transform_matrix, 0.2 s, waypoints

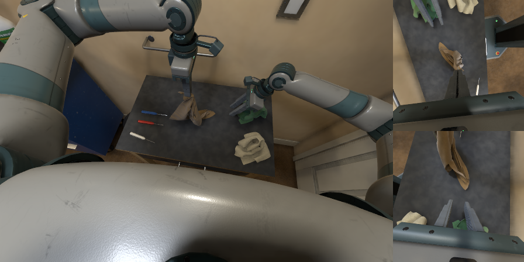R 521 -107 871, 2 42 -91, 100 -2 1, 35. L 456 94 1043, -1 0 -100, -100 3 1, 2. Base. Camera 115 9 1470, 41 6 -91, 15 -99 0
right matrix: 0.018 1.000 0.018 0.521 0.909 -0.024 0.416 -0.107 0.417 0.009 -0.909 0.871; gripper: 0.035
left matrix: -0.031 -1.000 -0.007 0.456 -1.000 0.031 0.005 0.094 -0.005 0.008 -1.000 1.043; gripper: 0.002
base: 0.000 0.000 0.000

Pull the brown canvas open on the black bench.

left matrix: -0.031 -1.000 -0.008 0.458 -1.000 0.031 0.003 0.089 -0.003 0.008 -1.000 1.058; gripper: 0.003
